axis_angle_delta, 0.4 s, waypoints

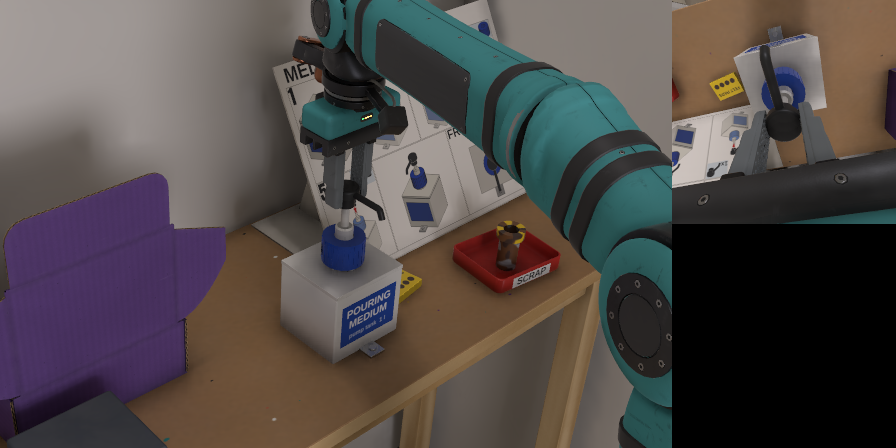R 628 -306 1001, 0 0 -100, 17 98 0, 28. Camera 20 561 1639, 49 -68 -54, -79 -61 5

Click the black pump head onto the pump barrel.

position: 0.0 0.0 -1.5; gripper: 1.8
